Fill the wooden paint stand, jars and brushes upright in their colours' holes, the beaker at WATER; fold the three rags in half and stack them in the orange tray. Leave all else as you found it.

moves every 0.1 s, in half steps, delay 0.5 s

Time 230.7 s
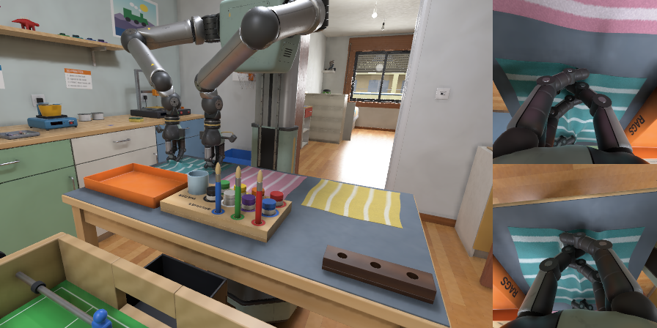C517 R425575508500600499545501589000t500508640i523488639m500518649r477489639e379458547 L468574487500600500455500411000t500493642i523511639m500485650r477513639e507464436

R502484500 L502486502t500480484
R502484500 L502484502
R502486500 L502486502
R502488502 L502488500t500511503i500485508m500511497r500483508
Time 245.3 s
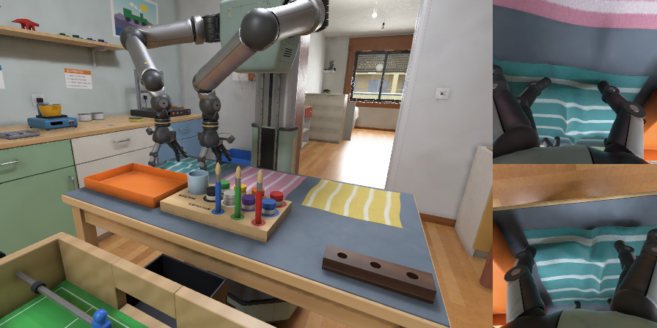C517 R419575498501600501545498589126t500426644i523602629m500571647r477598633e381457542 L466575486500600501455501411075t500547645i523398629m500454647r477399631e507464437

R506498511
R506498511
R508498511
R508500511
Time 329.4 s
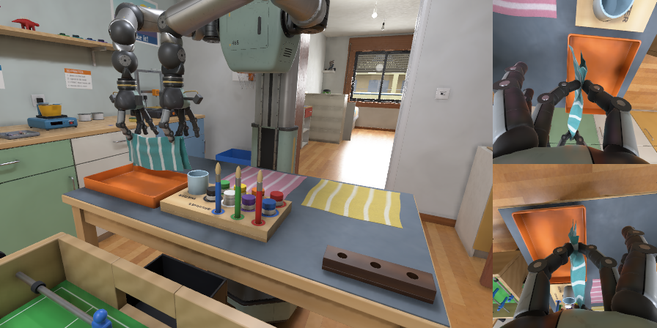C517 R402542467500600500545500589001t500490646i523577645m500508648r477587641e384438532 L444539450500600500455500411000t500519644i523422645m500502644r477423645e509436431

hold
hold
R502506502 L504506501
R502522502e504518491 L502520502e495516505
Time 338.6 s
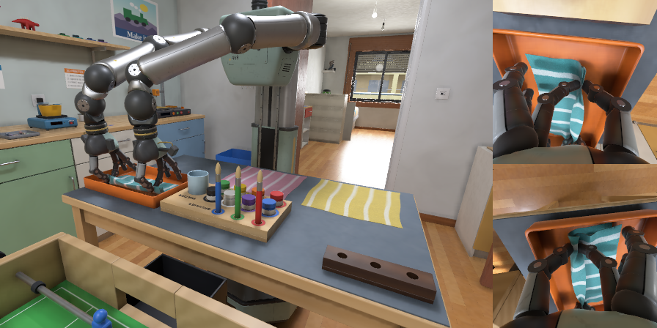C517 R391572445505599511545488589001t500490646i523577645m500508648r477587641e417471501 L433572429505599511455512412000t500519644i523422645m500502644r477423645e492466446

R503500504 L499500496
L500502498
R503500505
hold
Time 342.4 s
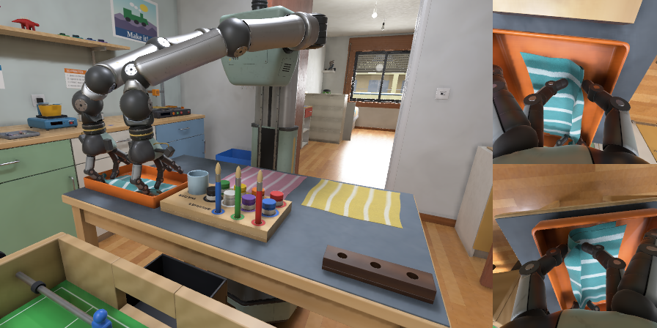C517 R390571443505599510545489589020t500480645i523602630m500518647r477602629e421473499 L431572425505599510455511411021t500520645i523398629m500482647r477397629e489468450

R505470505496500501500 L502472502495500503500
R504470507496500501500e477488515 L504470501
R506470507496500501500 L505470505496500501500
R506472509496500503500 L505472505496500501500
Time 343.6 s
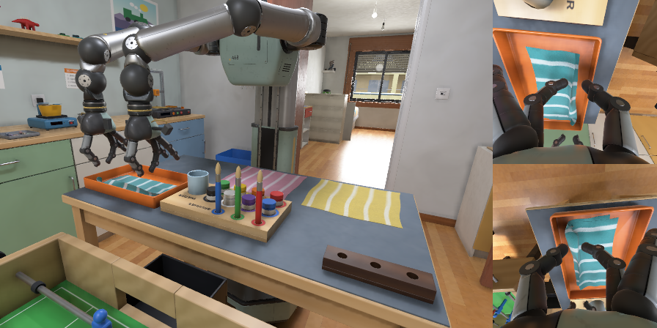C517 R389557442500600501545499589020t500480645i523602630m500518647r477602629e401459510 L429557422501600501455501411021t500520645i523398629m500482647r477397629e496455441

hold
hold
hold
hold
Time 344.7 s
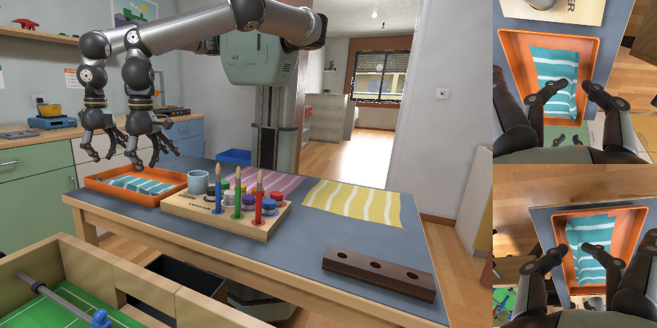C517 R389554442500600500545500589020t500480645i523602630m500518647r477602629e399457512 L430554422500600500455500411021t500520645i523398629m500482647r477397629e497453439

R503500504t500504501m500494500 L505500503t500495500m500506500
R505502503t500505500 L505502503498500500500t500495500
R505506505498500500500t500502499m500498499 L504506507t500499500m500503499
R508508507496500501500t500506498i500500499m500492497r500498501 L504508509496500503500t500495498i500502502m500509496r500502502
R510512510496500503500t500502500i500501499m500499500r500501500 L505512513496500503500t500499500i500499500m500501500r500500499
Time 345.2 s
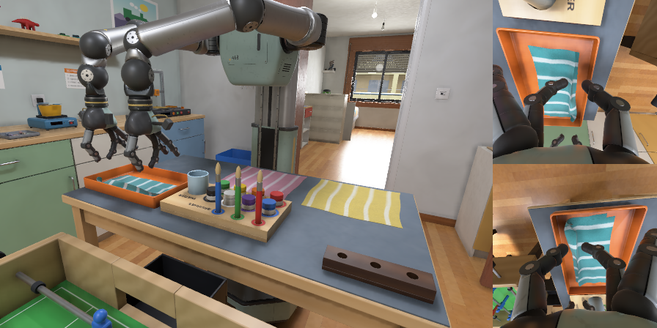C517 R390554443500600500545500589020t500480645i523602630m500518647r477602629e399456512 L429554422500600500455500411021t500520645i523398629m500482647r477397629e497453440

R511516512496500503500t500503499i500501499m500496499r500501500 L503514516496500503500t500497499i500500501m500504499r500501500
R513518512495500503500t500507497i500499500m500489495r500497503 L504516518495500503500t500492497i500503503m500510496r500502502
R511518512495500503500t500500501i500504497m500502501r500500501 L505516515495500503500t500499501i500500499m500498501r500496496
R513518512495500503500r500501499 L505518515495500503500t500501501i500499499r500496496
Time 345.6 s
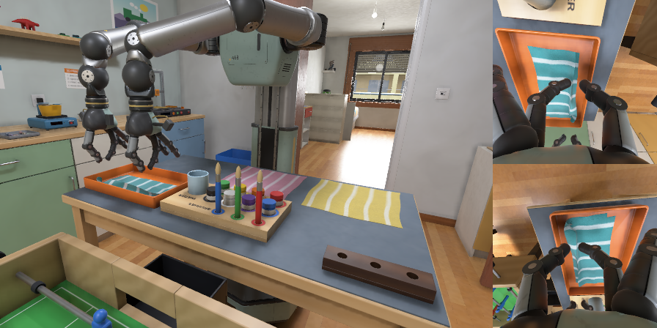C517 R390555443500600499545501589011t500484645i523602630m500513647r477602629e398457513 L430555423500600500455500411012t500516645i523398629m500487647r477397629e497453439

R513518512494502501500i500504496r500503497 L505518515495500503500i500498498
R515518511494500501500i500503497 L506518517495500503500r500496496
R512518510495500503500i500503497 L506518517494500501500r500496496
R512518510495500503500i500503498 L503520516494500501500r500496496
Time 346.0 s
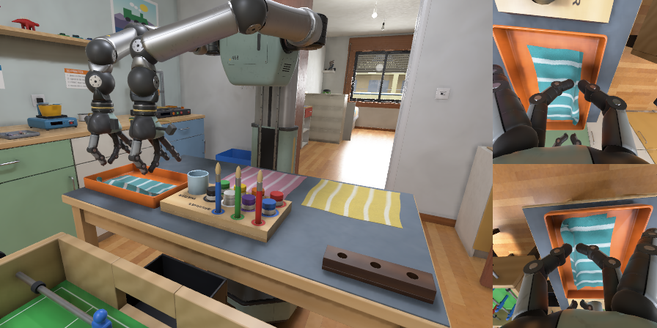C517 R392558444498600496545504589001t500488644i523599632m500507644r477602629e395459517 L430558426498600496455496411002t500512644i523399630m500493645r477401633e499454438

R510520508494500501500 L503520514495500503500
R508522507i500503497 L504520509
R505522503i500502498 L503522504
R501520496500500502500i500501499 L500522498r500496496
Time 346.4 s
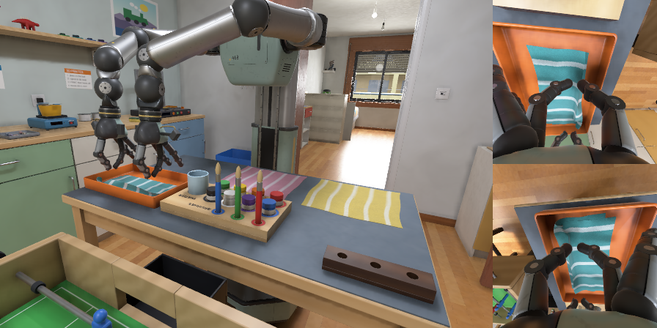C517 R394563446496600492545509589007t500486645i523599632m500511647r477602629e392461520 L430562429496600492455491411007t500513645i523398629m500489647r477401632e500456437

R498520492 L498518492
R496516489 L495512487
R493512485i500496504 L494508483r500496496
R490508482i500495505 L492504479i500504504
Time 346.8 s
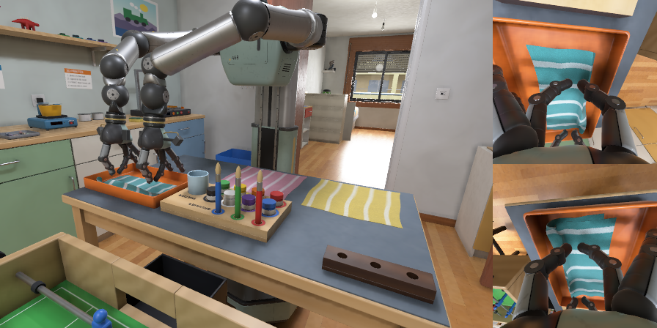C517 R395568448495599489545512589008t500486645i523602630m500512647r477603629e391464523 L431567431494599489455488411007t500513645i523398629m500488647r477401633e500459437

R492504481r500496503 L492502481i500503503
R492496483r500499501 L495498485i500501501r500496496
R496496489 L497496486
R496496491 L496496489
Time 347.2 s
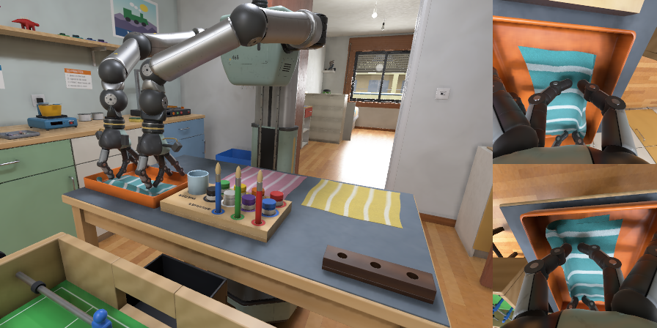C517 R395571446495599491544510589008t500486645i523607625m500512647r477607624e393466520 L430571430495599490455489411007t500513645i523393625m500488647r477402633e499462439

R498498490 L496498491
R496500493 L499500494r500494494
R499500496 L501500496
R502500498 L501500496r500496496
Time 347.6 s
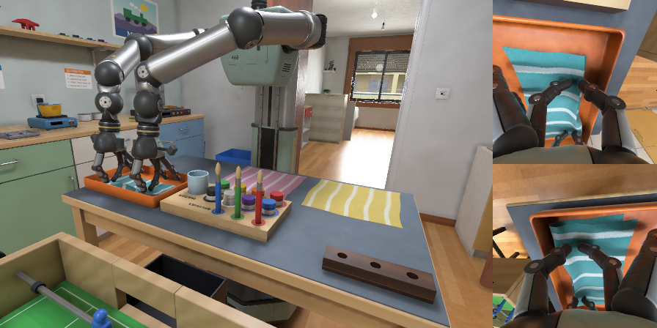C517 R392572442494599489545512589008t500486645i523603629m500512647r477602629e396467517 L428572425495599489455488411007t500513645i523397629m500488647r477402633e497463440

L502500500r500496496
L502500502
Lr500496496
hold
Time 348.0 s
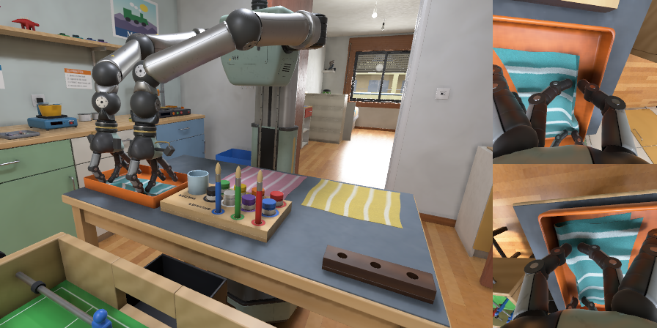C517 R391572440494599489545512589008t500486645i523602629m500512647r477603629e398467515 L426572423494599489455488412007t500513645i523398629m500488647r477402633e496464442

hold
R500494502 L504494501
R500480502e507486494 L504480501r500496496e493482508
R502462502e509466492 L502462502e491466508
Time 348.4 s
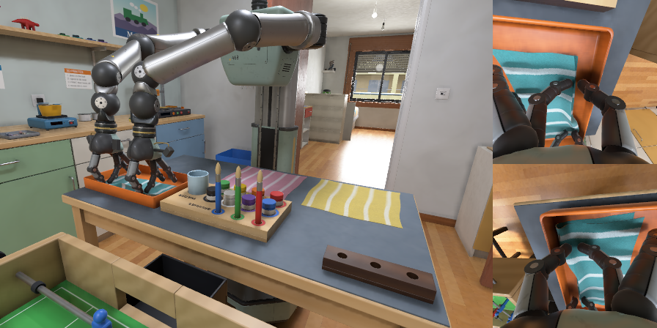C517 R391572439494599489545512589008t500486645i523602629m500512647r477603629e399468514 L426572422494599489455488412007t500513645i523398629m500488647r477402633e495464442

R503450504e507456492 L503450504e493458508
R505450503e507458494 L505450503e495460505
R502454502e509460492 L502454502r500494494e493460508
R502468502e511470492 L502468502e492472510
R502484502 L502484502r500496496
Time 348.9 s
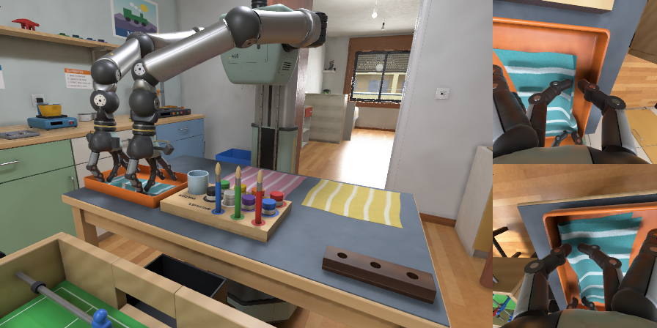C517 R391569439494599489545513589008t500486645i523602629m500512647r477603629e398466515 L426569422494599489455488411007t500513645i523398629m500488647r477402633e495462442

Lr500496496
R503498504
Lr500496496
hold
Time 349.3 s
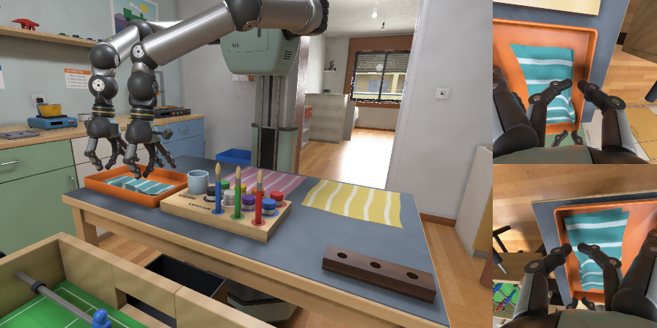C517 R391560439494599489545513589008t500486645i523602629m500512647r477603629e398456515 L426560422494599489455488412007t500513645i523398629m500488647r477402633e495452442

Rt500499500m500501500 L505496503t500502500m500498500
R504496507t500496500m500505500 L506496507t500505500m500495500
R506494511502500500500t500492500m500508500 L508496511502500500500t500509500m500492500r500496496
R510492520t500490500m500510500 L512494520t500510500m500490500
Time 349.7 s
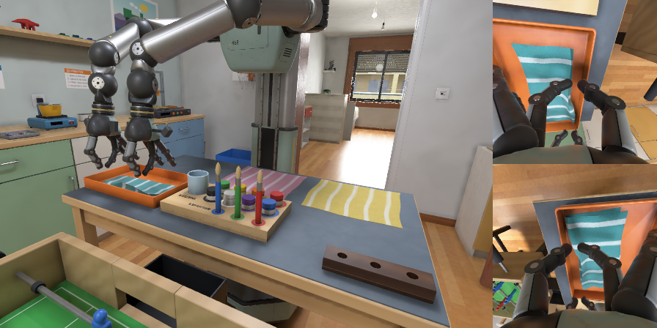C517 R391559439494599489545512589008t500486645i523602629m500512647r477603629e399454514 L426559422494599489455488412007t500513645i523398629m500488647r477402633e495450442

R516490529504500497500 L518490529504500499500
R519490541504500497500 L525488540504500497500
R524488548504500497500 L528488547505500497500r500494494
R531488559505500497500 L536490556505500497500
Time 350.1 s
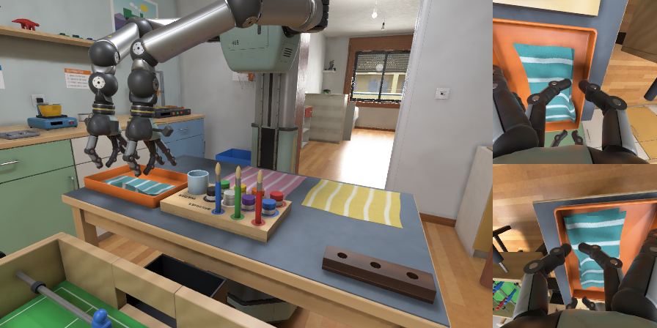C517 R391559440494599489545512589012t500484645i523602629m500514647r477603629e398454515 L427558423494599489455488412013t500516645i523398629m500486647r477402633e495450442

R538488566507500496500 L546490562507500496500r500496496
R543490569507500496500 L553490567507500496500r500496496
R547492570507500496500 L557494566507500496500
R552496571509500496500 L560496563507500496500r500496496e528498480
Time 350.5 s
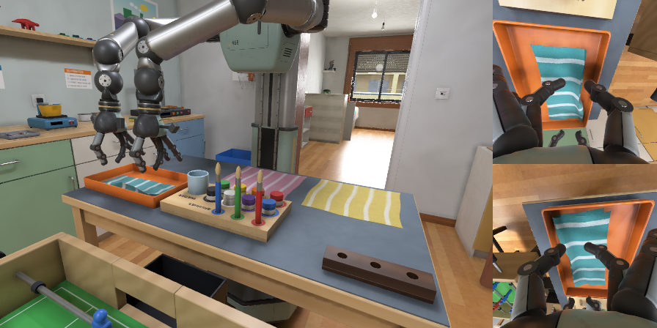C517 R394557447496600492545510589029t500476645i523602629m500523647r477603629e394452519 L430557430496600492455491411029t500524645i523398629m500477647r477402633e498448439

R555498566507500496500e488500519 L563498558507500496500e531498481
R561500559507500496500 L568500553507500496500e533502481
R568500549507500496500 L573502546507500496500
R578504539507500496500 L581506534507500496500r500496496
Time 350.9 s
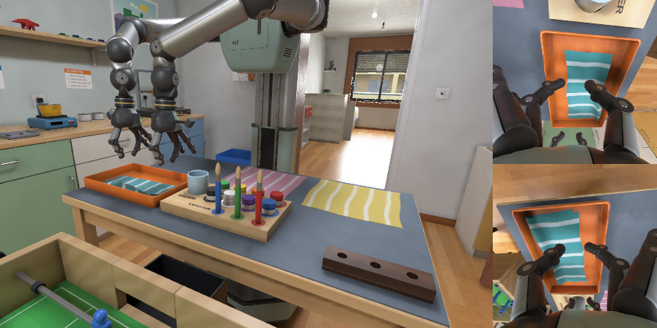C517 R402555461498600496545505589030t500476645i523602629m500523647r477603629e388451527 L440555443498600496455496411030t500525645i523398629m500477647r477402633e504446434

R583504526505500497500 L585506523505500497500
R586506511504500497500 L586506511505500497500
R586506502504500497500 L588506502
R587506498505500497500e538512449 L589508498504500497500r500494494
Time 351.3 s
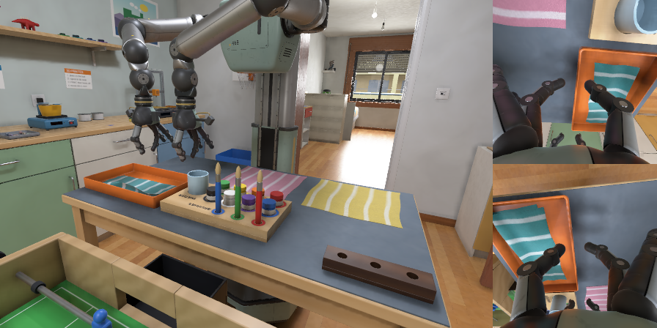C517 R414555474500600501545499589030t500475645i523602629m500523647r477603629e384451533 L454555455500600501455501411030t500525645i523398629m500477647r477402633e512446429

R587506498e543496442 L587508498505500497500
R587508496504500497500e547500443 L587508496r500496496
R585508495504498497500 L587508494504500499500r500496496e575494486
R584510491504500497500 L586508492504500497500
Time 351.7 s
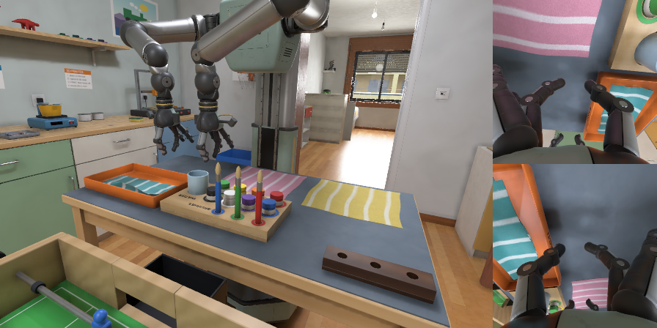C517 R432557479502600505545495589030t500475645i523602629m500523647r477603629e387454529 L472556459502600505455506411030t500525645i523398629m500477647r477402633e524447424

R581510487504500497500 L583510489504500497500r500496496
R581510485 L583512487504500497500
R580512483502500500500 L585512484504500497500
R578512482504500499500 L580512483504500497500
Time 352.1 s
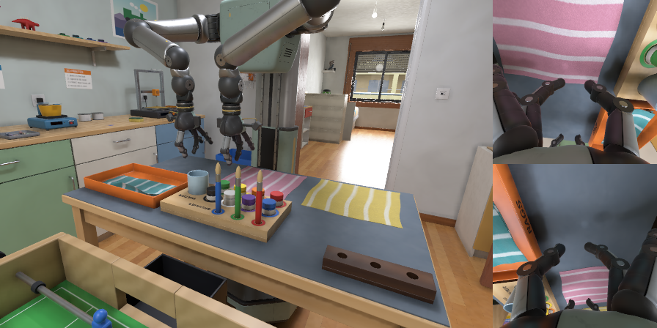C517 R450558478504600508545491589030t500475645i523602629m500523647r477603629e396455517 L491558458504600508455509411030t500525645i523398629m500477647r477401633e539448420

R574512482504500497500 L576512484r500496496e587514515
R566510484502500498500 L566510484502500500500
R556510486 L558510486502500500500
R543508489500500500500 L547508488502500498500
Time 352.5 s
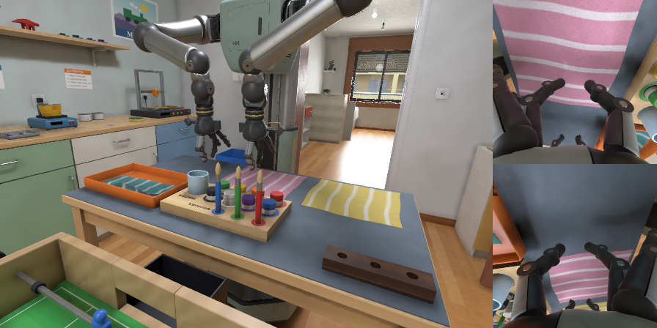C517 R468561474505599510545488589030t500475645i523602629m500523647r477603629e408460508 L509561455505599510455512411030t500525645i523398629m500477647r477402633e557447418

R533506493502500498500 L537506492502500498500r500496496
R523504495 L525502495e531508512
R516500497 L516500497e525512511
R508498500 L508500500
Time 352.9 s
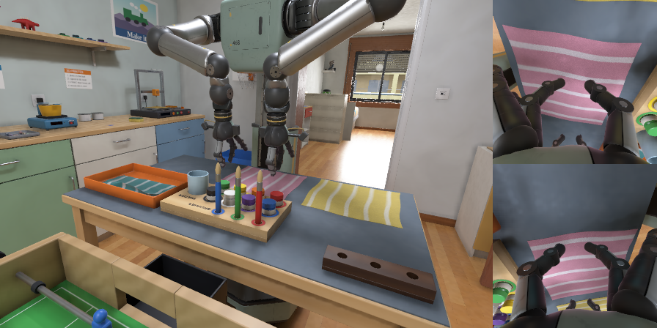C517 R484564470506599513544486588030t500475645i523602629m500523647r477603629e422464500 L525564451506599513455514412030t500525645i523398629m500477647r477402633e576449421

Lr500496496
hold
hold
hold
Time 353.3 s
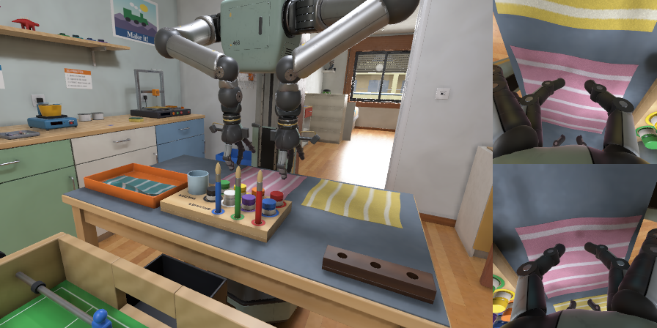C517 R491565468507599514544484588030t500475645i523602629m500523647r477603629e430465497 L532565448507599514455515412030t500525645i523398629m500477647r477402633e584449424

hold
R498500502 L496498503r500496496
R496500503
hold
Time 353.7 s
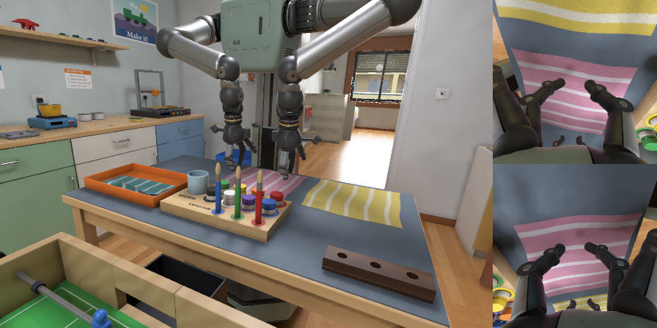C517 R491565468507599514544484588030t500475645i523602629m500523647r477603629e431465497 L533565448507599514455515412030t500525645i523398629m500477647r477403634e586450424

hold
Lr500496497
hold
R501500504 L501500504
R499502506 L501502504r500496496
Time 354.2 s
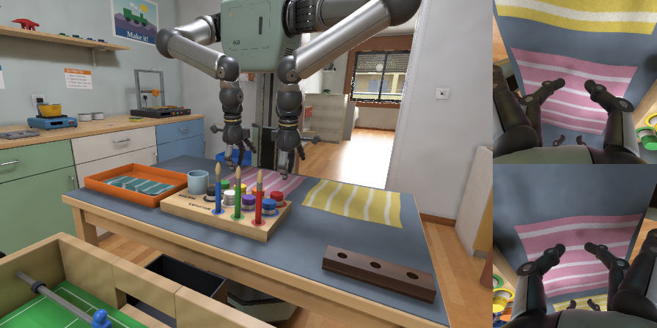C517 R491565468507599514544484588030t500475645i523602629m500523647r477603629e431465497 L532565448507599514455515412030t500525645i523398629m500477647r477403634e586450424

R500506508 L501508506
R498512511 L501512506r500496497
R499514513 L501514506r500498498
R500514512 L501514506r500497497
R500514512 L502514508
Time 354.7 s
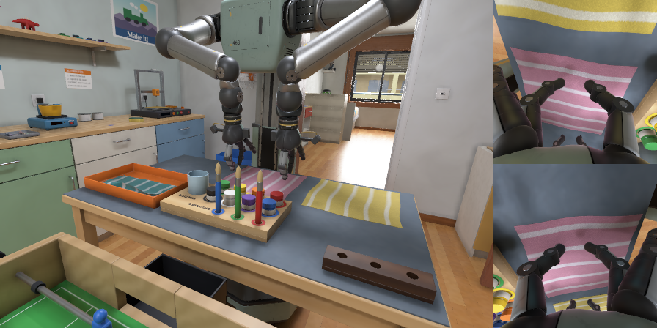C517 R491565468507599514544485588030t500475645i523602629m500523647r477603629e431466497 L532565448507599514455515412030t500525645i523398629m500477647r477401632e586450424

R499514513 L501512506
R498512511 L501510504
R500510508 L501510504
R501510506 L501510504
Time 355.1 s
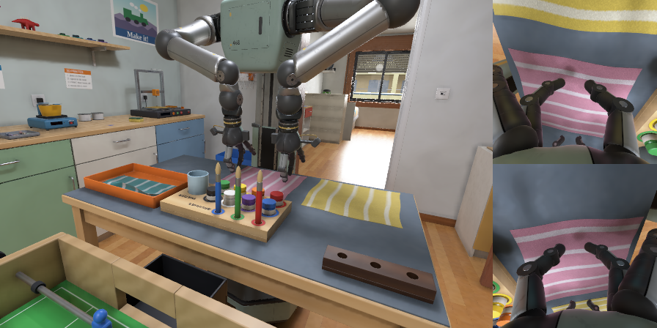C517 R491568470507599514544484588030t500475645i523602629m500523647r477603629e430467498 L533568449507599514455515412030t500525645i523398629m500477647r477399631e585452424

R501508504 L501508504
R500508502 L501506504
R498506502 L498506502
R498504502 L498504502
